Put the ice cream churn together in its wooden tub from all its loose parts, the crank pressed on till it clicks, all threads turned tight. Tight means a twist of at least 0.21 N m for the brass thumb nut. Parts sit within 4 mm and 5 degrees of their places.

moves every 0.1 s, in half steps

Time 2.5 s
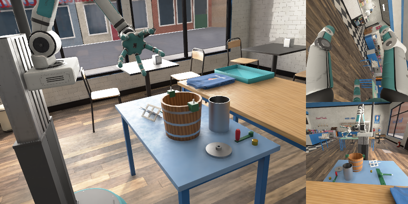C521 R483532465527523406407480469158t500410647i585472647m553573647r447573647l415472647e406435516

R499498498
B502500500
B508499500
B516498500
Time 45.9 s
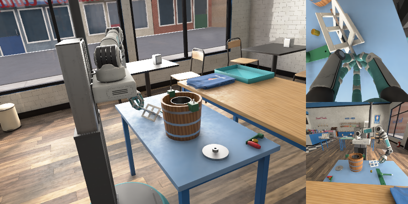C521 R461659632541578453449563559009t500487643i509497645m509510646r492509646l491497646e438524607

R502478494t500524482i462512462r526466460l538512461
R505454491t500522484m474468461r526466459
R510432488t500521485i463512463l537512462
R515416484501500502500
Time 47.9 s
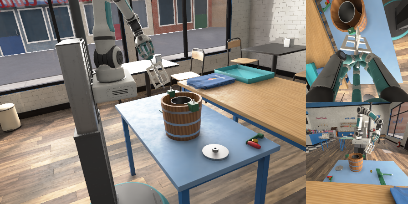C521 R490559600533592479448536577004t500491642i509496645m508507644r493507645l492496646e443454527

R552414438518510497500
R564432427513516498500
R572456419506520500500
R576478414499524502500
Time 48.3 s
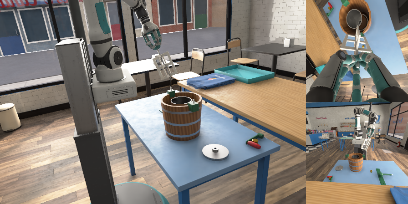C521 R503544585531594486456527586004t500491642i509496645m508507644r493507645l492496646e435455510

R579494411495526503500m474473466r526469460
R581504411494526507500
R572532421488522513500
R561560435484516520500
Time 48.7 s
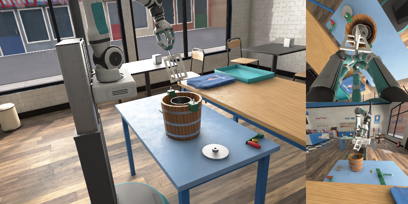C521 R519546566521595477471529591004t500491642i509496645m508507644r493507645l492496646e435454515

R544572459486510519500l537511463
R524570476490506514500
R508556488
R500538494498500501500i464512466
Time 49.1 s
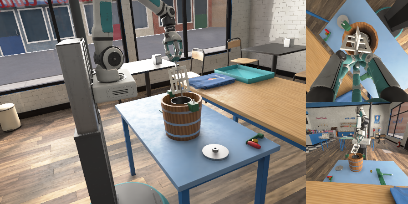C521 R525561560509595469472532591004t500491642i509496645m508507644r493507645l492496646e447454525

R497518497
hold
R499498498
Ri464511466
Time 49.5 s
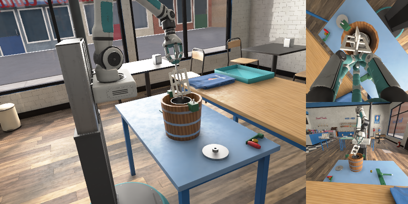C521 R525564560509595469472532590004t500491642i509496645m508507644r493507645l492496646e448454526

R499498498
hold
R499498498498500499500
hold
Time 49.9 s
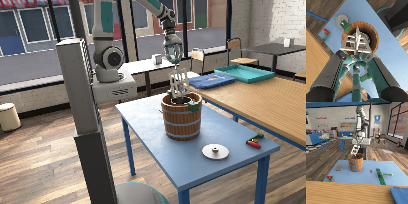C521 R525564560509595469472533590004t500491642i509496645m508507644r493507645l492496646e448454526

R499498498
Rr527469459
hold
hold
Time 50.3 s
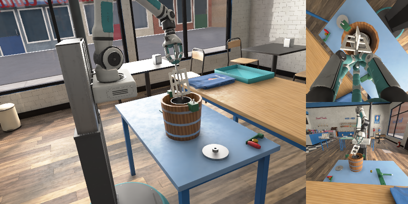C521 R525564560509594468472533590004t500491642i509496645m508507644r493507645l492496646e449454526

R496504505504500499500
R494510513507500498500
R496514513507500498500
R497516510507498498500l537510463
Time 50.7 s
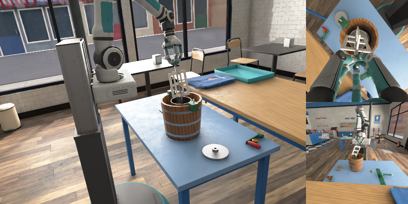C521 R524566563510596472472529592004t500491642i509496645m508507644r493507645l492496646e449454526

R496518505
R497518503m474474466
R496520505
R496520507
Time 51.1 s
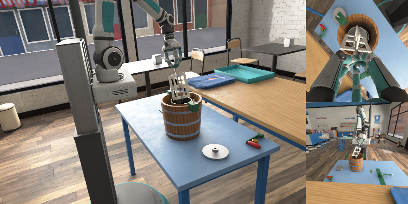C521 R524571564511596474472528592004t500491642i509496645m507507644r493507645l492496646e450455528

R496518507i465511467
R496516507
R497516503502500501500
R498516499
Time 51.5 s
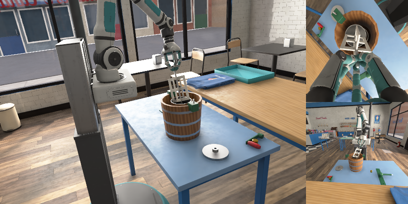C521 R523575566511596475472527592003t500491642i509496645m507507644r493507645l492496646e453455530

R501512490506500500500
R504508480510500501500i465510467
R507506471513500504500
R509508463517500505500r527469458
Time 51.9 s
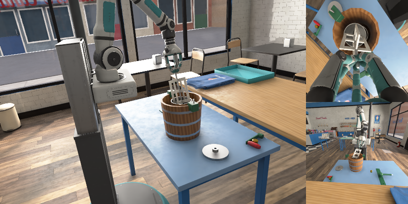C521 R524577564509598481471521594003t500491642i509496645m507507644r493507645l492496645e452455528

R509516455519500506500
R509526448521500508500i464513463m476471466r525469463l537514462
R510546445520500510500
R510570445520500510500
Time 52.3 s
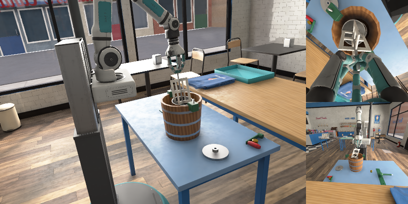C521 R527577556506600498471504596004t500492641i508497644m508508644r492507646l492497645e450454524

R508592452518500510500i464512465r526468462
R505604462515500507500m476470465l537512463
R498614470510500507500i465510466r526467460l536509465
R510502501501500498500t500516487i465509467m476467463
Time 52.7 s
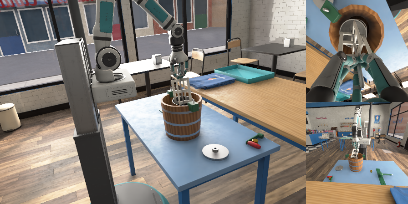C521 R529584552504600507471494595004t500495639i508500642m508510645r492510647l492501643e454455524

Rr526465459
R504506499l536509465
Ri464510465m475469464r526467460l536510464
Rl536511464
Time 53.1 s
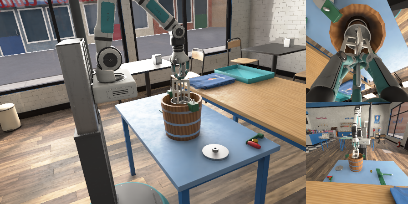C521 R530584552503600507471494595004t500494640i508499644m508509645r492509647l492499644e454455524

hold
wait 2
Rm476469464
hold
R499498496
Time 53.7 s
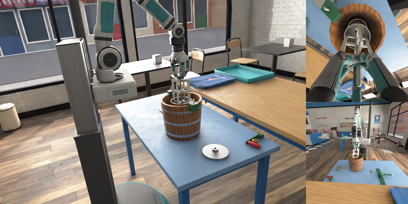C521 R530584552504600507471494595004t500494640i508499644m508509645r492509647l492499644e454455524

R498500493504500499500
R497502489506500500500
R497504489506500500500l537511463
R497504489506500500500r526467461
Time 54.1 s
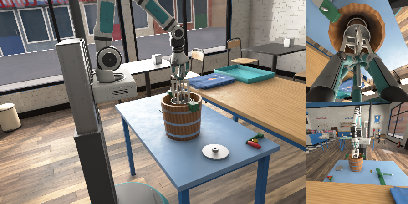C521 R529585551503599512471490595004t500494640i508499644m508509645r492509647l492499644e454455524

R497504489506500500500
R498510487507500498500
R498520487509500498500
R498532487508500500500
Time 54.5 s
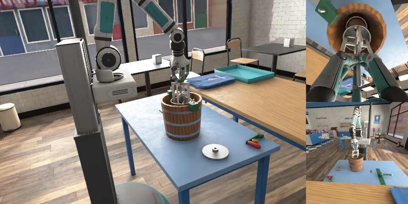C521 R529589548504598517471484594004t500494640i508499644m508509645r492509647l492499644e455455523

R499542489506500500500i464511464m476469465
R500548492504500499500
R499554496
R497558495
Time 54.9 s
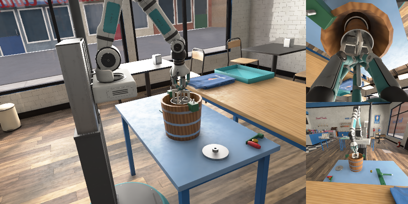C521 R529600548504598520471482594004t500494640i508499644m508509645r492509647l492499644e465457524

R497560497
R499556498
R499552498
R499544498l537512462
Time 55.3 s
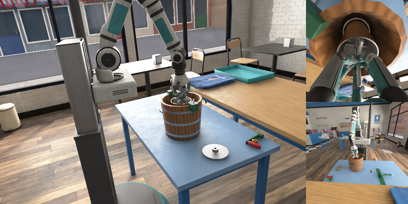C521 R529613547503598520471482594004t500494640i508499644m508509645r492509647l492499644e477462526

R497532497
R497524497
R499524498
R499518498
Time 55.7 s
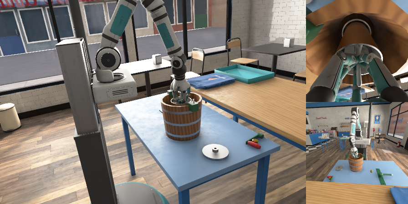C521 R529619547504598520471482594004t500494640i508499644m508509645r492509647l492499644e484465527

R498508499
hold
Rr526468462
hold
Rt500510493i477507483m485481484r517479482l524507482
Rt500501500i497501499m498498499r502498499l503501499
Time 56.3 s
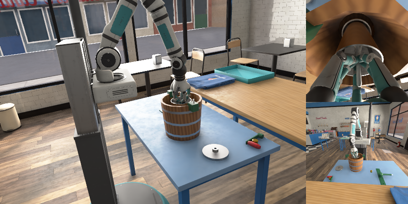C521 R529620547504598520471482594005t500493640i508499644m508510646r492509647l492499644e485466527

R499500498t500499500i500499500m501500500r499500500l499500500
Ri500500499m500500499r500500499
Rt500495501i505498500m501502499r499502498l496498500
Rt500492503i507496501m502503499r498504498l493496500
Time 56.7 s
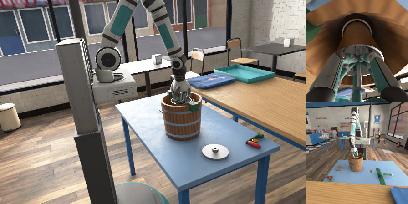C521 R529620547504598520471482594012t500490641i511498644m510513646r490512647l488498645e485466527

Rt500491504i507496502m501503500l493496501
Rt500495504i507496503r499503500
Rt500498502i507497503
Ri507497503
Ri508497503
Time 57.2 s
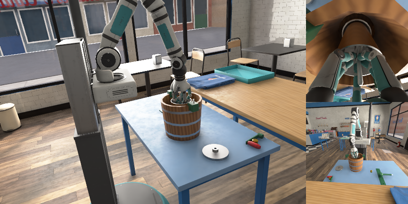C521 R529620547504598520471482594021t500483646i514496644m511515646r488516647l483495646e484466527

R498490499i508496504
R496468499
R498444501i503498502
R498424501t500499501i498501500
